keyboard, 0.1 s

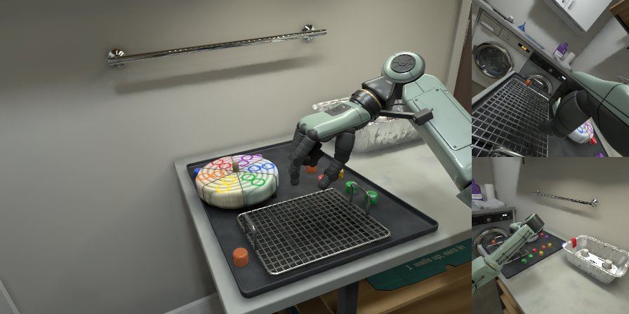R 116 301 524, -35 93 -8, -91 -36 -20, 26, tips 20 25 149, 19 87 150, 8 52 90, -13 48 80. Camera 386, -4 41 91, 99 10 0

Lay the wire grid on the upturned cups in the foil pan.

> a7 f3 s10 q1
